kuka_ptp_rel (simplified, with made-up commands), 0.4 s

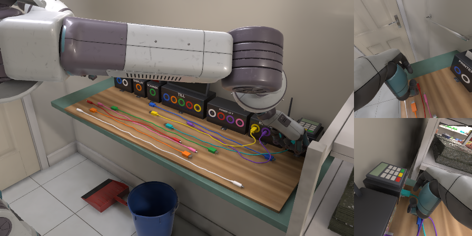R joints 95 52 -121 81 -131 72 -33, 743 -555 56, 29 -4 -96, -6 -100 3, 13, tips 24 35 133, 26 82 135, 9 55 92. L joints 108 50 -129 122 -123 96 -2, 558 330 148, 28 4 -96, 9 -100 -2, 11, tips 24 -36 133, 26 -81 135, 8 -54 93. Torso joints 558. Base. Camera -224 -839 730, 66 55 -51, 64 -77 0

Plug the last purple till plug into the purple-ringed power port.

R: PTP_REL {A1 3.88, A2 5.98, A3 -1.27, A4 12.00, A5 -5.15, A6 -0.39, A7 -3.51}
R: GRIP(11.6)
R: SET_thumb({thumb_x 0.0, thumb_y 1.1, thumb_z -0.6})
L: PTP_REL {A1 -0.02, A2 -0.04, A3 0.02, A4 -0.18, A5 0.03, A6 -0.09, A7 -0.13}
L: GRIP(11.0)
